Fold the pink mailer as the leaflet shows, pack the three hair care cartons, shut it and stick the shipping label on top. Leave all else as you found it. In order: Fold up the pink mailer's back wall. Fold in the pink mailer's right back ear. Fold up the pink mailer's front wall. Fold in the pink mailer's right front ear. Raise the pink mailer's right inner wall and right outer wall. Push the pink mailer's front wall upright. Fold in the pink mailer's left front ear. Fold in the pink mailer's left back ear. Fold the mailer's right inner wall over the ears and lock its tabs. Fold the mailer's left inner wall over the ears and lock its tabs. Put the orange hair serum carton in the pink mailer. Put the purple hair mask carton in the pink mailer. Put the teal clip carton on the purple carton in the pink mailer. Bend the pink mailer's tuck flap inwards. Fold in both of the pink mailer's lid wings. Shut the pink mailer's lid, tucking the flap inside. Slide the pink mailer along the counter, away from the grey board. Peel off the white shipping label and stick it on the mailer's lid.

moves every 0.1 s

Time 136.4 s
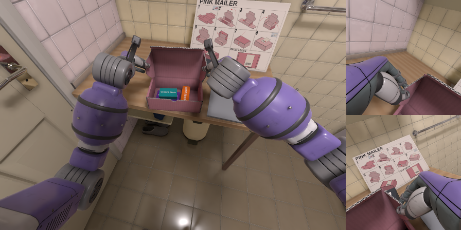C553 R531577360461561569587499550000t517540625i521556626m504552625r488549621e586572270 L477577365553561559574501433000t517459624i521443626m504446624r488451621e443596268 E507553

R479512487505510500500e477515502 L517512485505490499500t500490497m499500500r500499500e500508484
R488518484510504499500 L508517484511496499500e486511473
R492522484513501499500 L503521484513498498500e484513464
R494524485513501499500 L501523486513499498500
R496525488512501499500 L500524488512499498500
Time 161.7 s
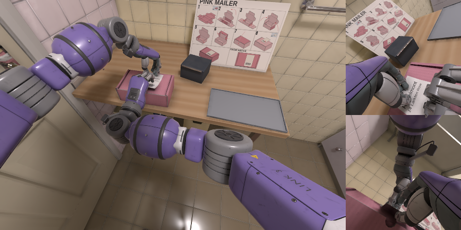C553 R474592358523550584514413548019t515528624i521562626m504561625r488561621e529575278 L479596378501600500419501441013t515467625i521439626m504439625r487438622e425552300 E507553

Rt500502501
R500500500t500502501 Lt501501500m500498501
R499500497t500503500
R499501494 Li500499500
R498501492 Lt501501500
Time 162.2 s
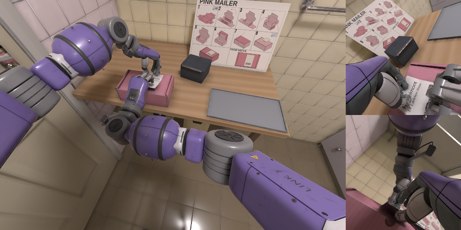C553 R474592357523550584514413548016t516530625i521562626m504561625r488561621e529575278 L479596378501600500419501441014t515468624i521438625m504439625r487438622e425552300 E507553

R497500489t499502499 Li499500500
R496500481 Lm500497501
R495503473e503514489 Lm501497501
R498515476500500499500e502517485
R502529486e500518482 Li500500501
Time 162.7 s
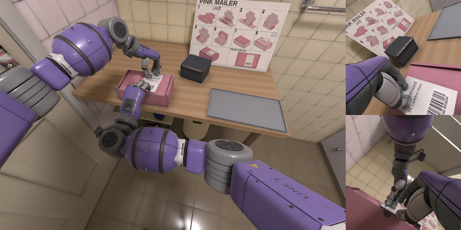C553 R472594346523550583513413548014t515532624i521562626m504561625r488562621e530580274 L480596378501600500419501441014t515468624i521438625m504439625r487438622e425552300 E507553

R505534498e497516482
R506531505 Lt501500500
R504519506 L496507493
L495506483
L494506477i501500500m499499501
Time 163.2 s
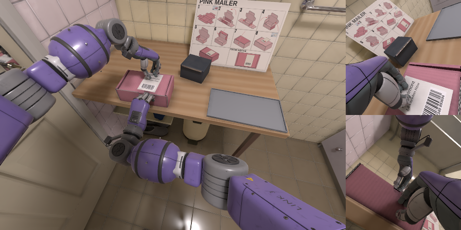C553 R474607346523550584513413548014t515532624i521561626m504561625r488562621e529585268 L479596375501600501419501441014t515467624i520438626m505437626r487438622e421553298 E507553

Ri500501500 L493506476m499500501
L493506475t500503501
L494507475t500503501m500501501
L494507475i500501499m500501500
L494506476t499500500m500501500e481499487
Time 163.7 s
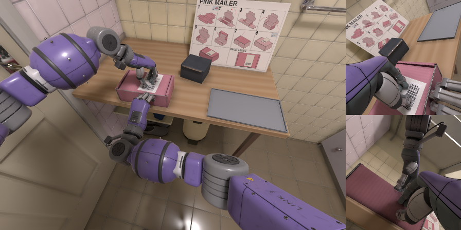C553 R474607346523550584513413548014t515532624i521561625m504561625r488562621e529585268 L476596362501600501419501441015t515468625i521438626m504438626r487438622e410555291 E507553

L495506484t500499500
L497505492
Lm501500501
hold
Rt500498500i499503500m500502500r500502500 L498503499t500503500i500498501m501498501r500498500
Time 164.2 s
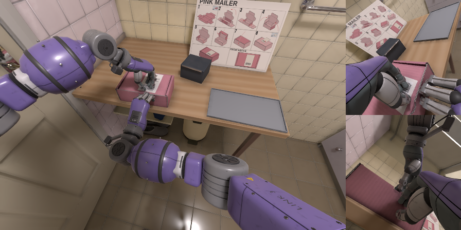C553 R474607346523550584513413548014t515532624i521561625m504561625r488562621e529585268 L475596358501600501419501441013t515467625i521439625m504439625r487438622e407554289 E507553

R500496492t500492501i499510500m500508500r500508500 L493488501t500509500i500491501m500491501r500492500
R500491482t500487500i499517499m500513500r500513500 L486470504t500514500i499484500m500485501r500487500
R504485480499499501500i500512500 L473466510t500511500i500488500m500488500r500490500
R510482484498498501500i501505500 L458477515t500506500i500495500m500494500
R515481489497498500500 L451487518
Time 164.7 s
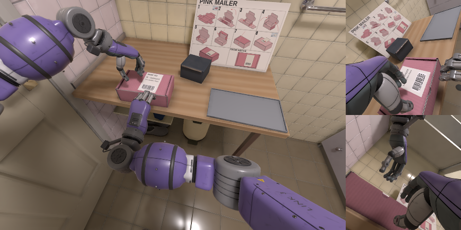C553 R477600338521552583513415550041t515520624i521576625m504574625r488575621e536587268 L461584363500600500419500441041t515481625i521425626m504425626r487426622e404549288 E507553

R517480492497498500500i500498500 L450488519m500501500
R519479493497498501500i500499500e526497506 L449488519
R518480493498498501500e524496506 L452489517
R512486495 L467492512
R504495498499500500500 L488498504
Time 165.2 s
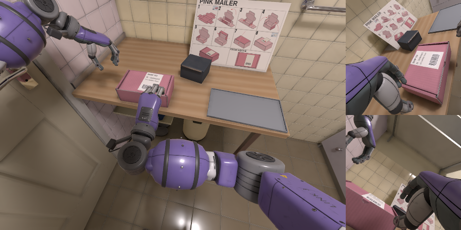C553 R485590334517556581512417555041t515519624i521574625m504575625r488575621e549586270 L438579371501600499419500441040t515481625i521425626m504426626r487426622e403544289 E507553

hold
hold
L501500500
hold
hold
